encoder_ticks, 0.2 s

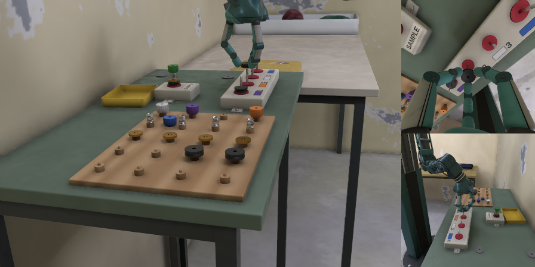R joints 32 10 95 34 -85 122, 444 -154 88, 0 0 -100, -87 -49 0, 26, tips 0 -21 152, 19 11 152, -19 11 152. Torso joints 828. Base. Camera -68 785 292, 54 -77 -34, -83 -56 -4
2410,2164,3132,2438,1086,3437,26,0,-21,152,19,11,152,-19,11,152,828,0,0,2048

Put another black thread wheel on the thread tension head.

2411,2163,3123,2439,1094,3432,12,0,-19,151,15,8,151,-15,8,151,828,0,0,2048
